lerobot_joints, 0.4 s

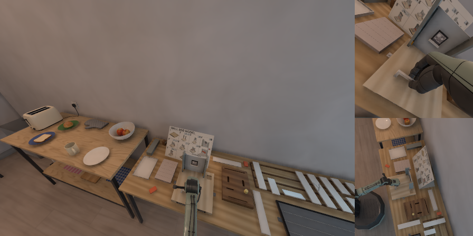R joints -23 -1 104 -4 -75 8, 507 189 64, -13 -3 -99, 96 25 -13, 3, tips 19 46 148, 31 68 150, 7 68 149, -14 51 67. Torso joints 757. Base. Head 31 33. Camera 107 46 957, 72 43 -55, 51 -86 0
{"j1.pos": -22.9, "j2.pos": -0.7, "j3.pos": 104.3, "j4.pos": -3.8, "j5.pos": -74.6, "j6.pos": 8.4, "grip.pos": 2, "thumb_x.pos": 19.3, "thumb_y.pos": 46.0, "thumb_z.pos": 148.3, "index_x.pos": 30.6, "index_y.pos": 67.9, "index_z.pos": 149.9, "middle_x.pos": 7.4, "middle_y.pos": 67.8, "middle_z.pos": 149.4, "ring_x.pos": -13.6, "ring_y.pos": 51.0, "ring_z.pos": 67.4, "t1.pos": 756.9, "forward.pos": 0.0, "left.pos": 0.0, "turn_left.pos": 0.0, "pan.pos": 31.0, "tilt.pos": 33.1}

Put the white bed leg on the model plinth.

{"j1.pos": -23.8, "j2.pos": -4.9, "j3.pos": 106.4, "j4.pos": -5.5, "j5.pos": -66.8, "j6.pos": 9.7, "grip.pos": 0, "thumb_x.pos": 21.3, "thumb_y.pos": 63.1, "thumb_z.pos": 142.3, "index_x.pos": 28.4, "index_y.pos": 58.3, "index_z.pos": 146.0, "middle_x.pos": 7.4, "middle_y.pos": 59.8, "middle_z.pos": 146.4, "ring_x.pos": -13.6, "ring_y.pos": 52.0, "ring_z.pos": 67.4, "t1.pos": 756.9, "forward.pos": 0.2, "left.pos": 0.0, "turn_left.pos": 0.0, "pan.pos": 31.0, "tilt.pos": 33.2}
